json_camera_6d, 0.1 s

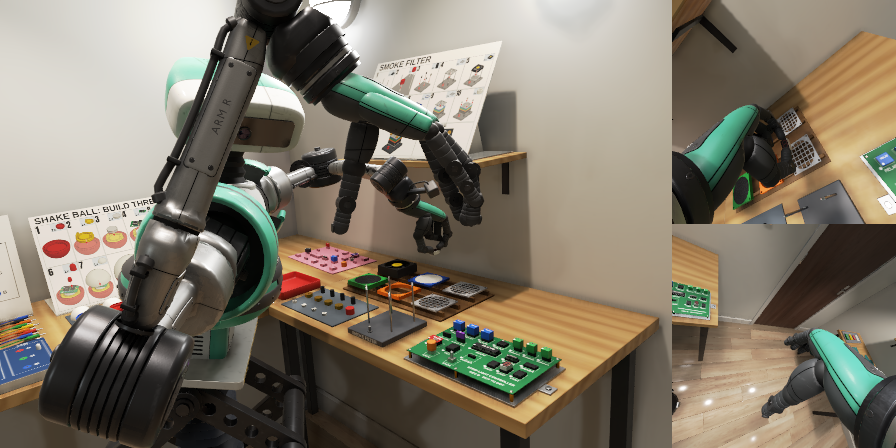R 63 -8 481, 9 97 20, 99 -10 4, 96, tips 15 -12 123, 21 106 124, 4 106 125, -13 107 122, -28 104 102. L 223 65 1148, 11 97 23, -79 22 -57, 6, tips 18 -31 107, 19 -61 108, 7 -44 64, -10 -42 57, -22 -41 52. Base. Camera 486, -9 -97 -21
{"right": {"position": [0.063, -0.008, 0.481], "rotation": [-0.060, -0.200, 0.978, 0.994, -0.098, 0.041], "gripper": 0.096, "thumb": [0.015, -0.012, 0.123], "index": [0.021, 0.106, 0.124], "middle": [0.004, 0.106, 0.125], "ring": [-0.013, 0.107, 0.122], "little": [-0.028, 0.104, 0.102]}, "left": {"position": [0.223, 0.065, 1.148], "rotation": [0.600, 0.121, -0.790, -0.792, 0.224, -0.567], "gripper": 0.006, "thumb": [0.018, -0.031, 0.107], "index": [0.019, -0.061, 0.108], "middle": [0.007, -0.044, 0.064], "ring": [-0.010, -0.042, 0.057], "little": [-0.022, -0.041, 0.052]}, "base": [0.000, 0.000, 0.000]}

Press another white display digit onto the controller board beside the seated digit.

{"right": {"position": [0.063, -0.007, 0.481], "rotation": [-0.060, -0.201, 0.978, 0.994, -0.098, 0.041], "gripper": 0.096, "thumb": [0.015, -0.012, 0.123], "index": [0.021, 0.106, 0.124], "middle": [0.004, 0.106, 0.125], "ring": [-0.013, 0.107, 0.122], "little": [-0.028, 0.104, 0.102]}, "left": {"position": [0.241, 0.078, 1.086], "rotation": [0.599, 0.118, -0.792, -0.793, 0.227, -0.566], "gripper": 0.000, "thumb": [0.018, -0.034, 0.105], "index": [0.019, -0.056, 0.106], "middle": [0.007, -0.045, 0.064], "ring": [-0.010, -0.043, 0.057], "little": [-0.021, -0.041, 0.052]}, "base": [0.000, 0.000, 0.000]}
